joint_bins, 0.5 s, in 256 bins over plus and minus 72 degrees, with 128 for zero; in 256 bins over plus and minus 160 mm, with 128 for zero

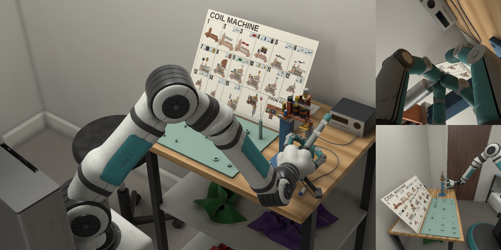R joints 33 34 117 -56 -65 -61, 683 -183 94, 95 28 -12, -27 96 8, 5, tips 0 -8 131, 28 -9 147, 6 8 132, -6 11 132, -112 -36 130. Torso joints 529. Base. Camera -444 -944 1162, 54 60 -59, 71 -70 -6

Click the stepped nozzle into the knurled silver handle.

128 128 128 128 128 128 0 128 128 128 128 128 128 128 128 128 128 128 128 128 128 128 128 128 128 128
